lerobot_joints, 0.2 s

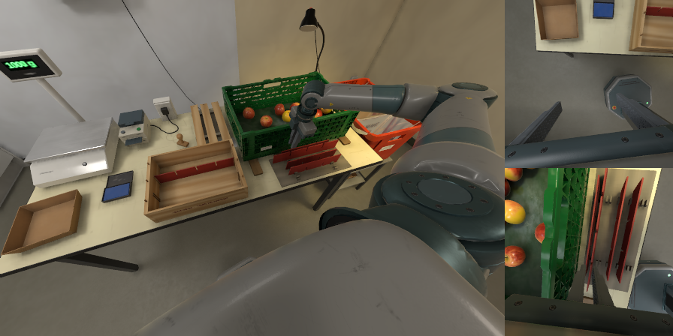R joints 66 76 -79 117 -107 77 -36, 503 -459 124, 14 -3 -99, -97 19 -14, 15. L joints 96 88 -71 133 108 -108 48, 353 452 349, 0 0 -100, 0 -100 0, 128. Torso joints 705. Base. Head -29 54. Camera 117 -35 681, 51 -28 -81, -48 -88 0
{"right_j1.pos": 66.2, "right_j2.pos": 76.2, "right_j3.pos": -78.7, "right_j4.pos": 117.5, "right_j5.pos": -107.0, "right_j6.pos": 77.4, "right_j7.pos": -36.2, "right_grip.pos": 12, "left_j1.pos": 95.7, "left_j2.pos": 88.0, "left_j3.pos": -70.7, "left_j4.pos": 133.0, "left_j5.pos": 107.8, "left_j6.pos": -107.9, "left_j7.pos": 47.9, "left_grip.pos": 100, "t1.pos": 705.2, "forward.pos": 0.0, "left.pos": 0.0, "turn_left.pos": 0.0, "pan.pos": -28.8, "tilt.pos": 53.9}

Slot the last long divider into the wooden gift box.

{"right_j1.pos": 63.4, "right_j2.pos": 77.6, "right_j3.pos": -79.7, "right_j4.pos": 115.8, "right_j5.pos": -109.0, "right_j6.pos": 73.1, "right_j7.pos": -38.2, "right_grip.pos": 12, "left_j1.pos": 95.7, "left_j2.pos": 87.9, "left_j3.pos": -70.7, "left_j4.pos": 132.9, "left_j5.pos": 107.7, "left_j6.pos": -107.9, "left_j7.pos": 47.9, "left_grip.pos": 100, "t1.pos": 705.3, "forward.pos": 0.0, "left.pos": 0.0, "turn_left.pos": 0.0, "pan.pos": -28.8, "tilt.pos": 53.9}
